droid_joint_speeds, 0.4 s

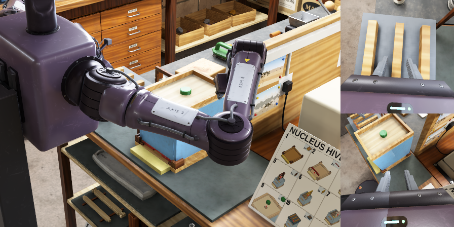R joints 73 68 -62 109 -65 11 -107, 531 -186 370, 32 56 -76, 87 -50 0, 35. L joints 80 63 -122 63 -19 8 -78, 597 527 101, 52 -1 -86, -1 -100 0, 46. Torso joints 932. Base. Camera -483 -1093 1148, 56 64 -53, 76 -65 2

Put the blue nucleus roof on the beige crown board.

[0.00, 0.00, 0.00, 0.00, 0.00, 0.00, 0.00, 0.68, -0.10, -0.07, 0.01, -0.10, 0.08, 0.03, 0.03, 0.58, 0.000, 0.000, 0.000, 0.000]
